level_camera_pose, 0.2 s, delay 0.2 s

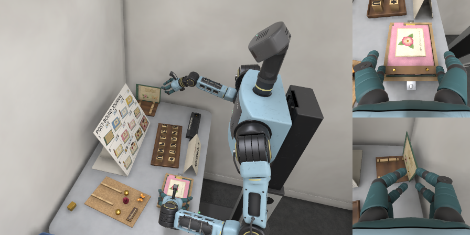R 17 919 1377, -68 61 41, 37 -21 91, 16, tips 19 -16 131, 19 16 131, -19 16 131, -19 -15 131. L 87 1035 660, 15 65 74, 98 0 -21, 112, tips 18 72 128, 19 -71 128, -19 -65 130, -19 64 130. Base. Camera 1083, 6 64 76, 100 -9 0
R504730594432561541537479591016t500500500i500500500m500500500r500500500 L522759415515565574598500479112t500500500i500500500m500500500r500500500 B500500500

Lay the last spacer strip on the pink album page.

Rm500501500 L522759414t500501500i500499500m500503501r500497501
